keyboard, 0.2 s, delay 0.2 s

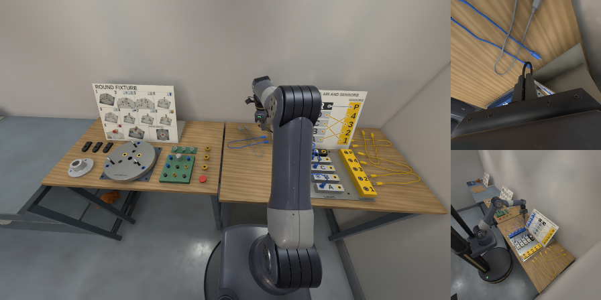R 202 553 597, 22 97 -10, 44 -1 90, 3. Base. Camera 662, 0 78 63, 100 0 0

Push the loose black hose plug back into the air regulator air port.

> a14 r21 s3 i1 q1 j3 x3
